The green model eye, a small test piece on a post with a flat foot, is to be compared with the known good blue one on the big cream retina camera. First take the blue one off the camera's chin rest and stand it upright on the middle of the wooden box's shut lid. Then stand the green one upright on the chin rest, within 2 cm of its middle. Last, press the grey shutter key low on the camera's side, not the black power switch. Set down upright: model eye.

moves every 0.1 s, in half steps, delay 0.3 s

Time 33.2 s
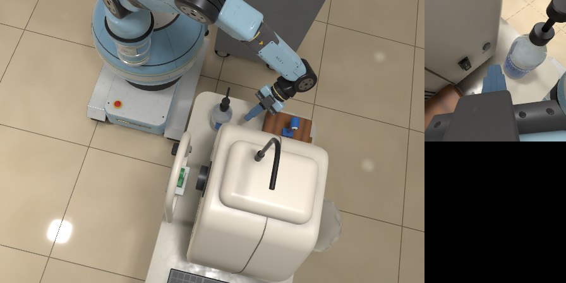C571 R560810372435564460436480574000e516700410

R461536472
R472524474
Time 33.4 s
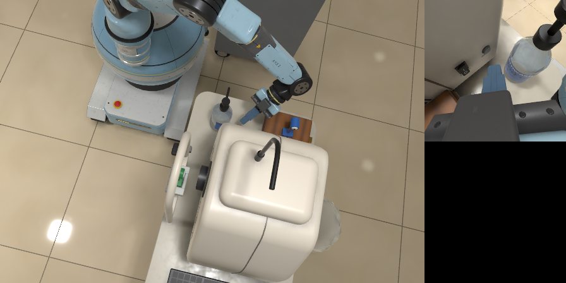C571 R557813370435564460436480574000e515700409

R483510477500500500500
R491502481
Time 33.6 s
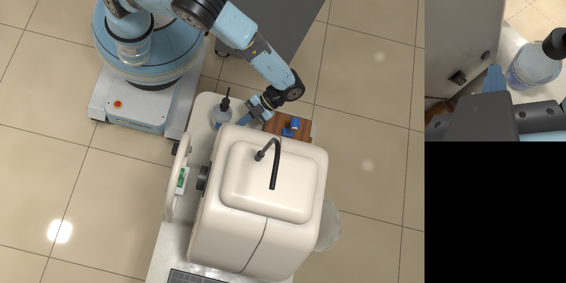C571 R552818366434564460436480574000e514701407

R497496489
hold
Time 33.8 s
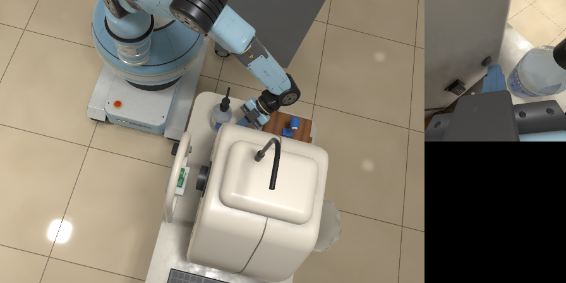C571 R549821364435564460436480574000e513702405

hold
hold
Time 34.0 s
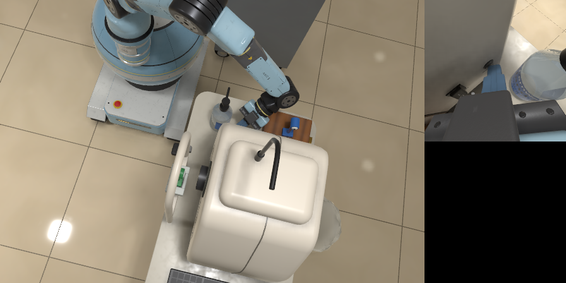C571 R549821363434564460436480574000e513702404

R508492512499500501510
R518482530499500501513
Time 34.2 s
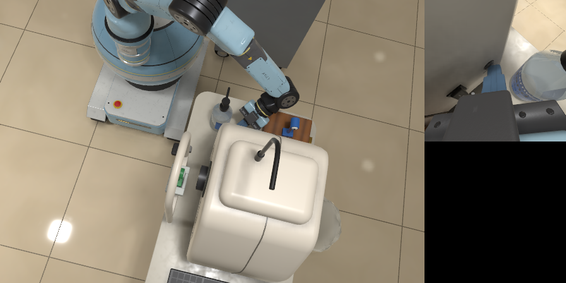C571 R549821362434565461436480574000e513702404

R540460545e509488522
R554442547500500500532e508486527
R560430553e510482534
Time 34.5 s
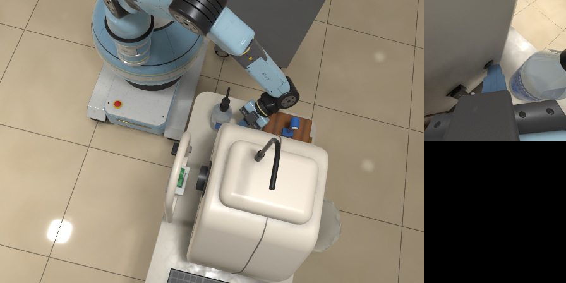C571 R549820363434564461436480574000e513702405

R555428558500500500539
R548432560
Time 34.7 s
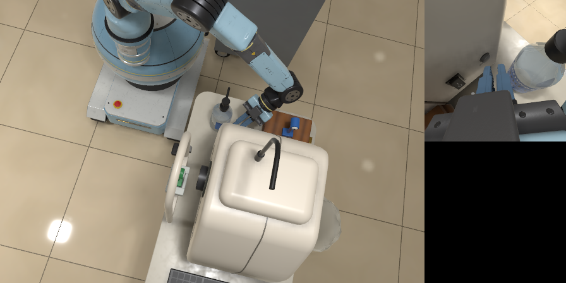C571 R553817368434564461436480574013e514701407

R542440555500500500532
R532454542
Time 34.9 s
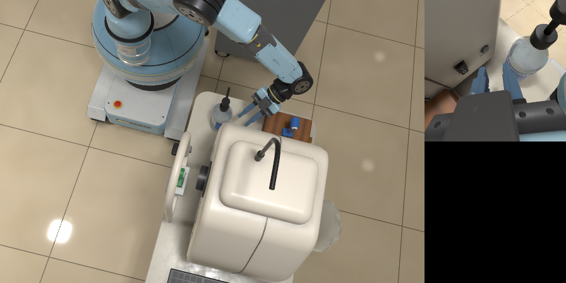C571 R560810373434564461436480574031e515699410

R521466530500500500536
R512480516
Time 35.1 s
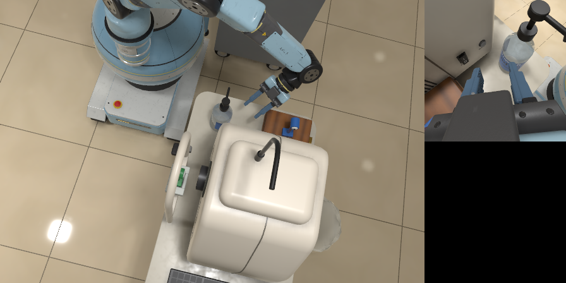C571 R565803379435564460436480574049e516697415

hold
hold
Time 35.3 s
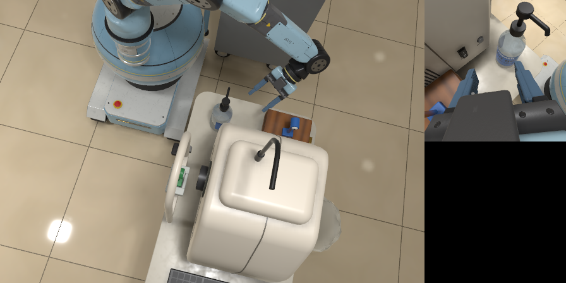C571 R568799383435565460436480574062e517695418

hold
hold
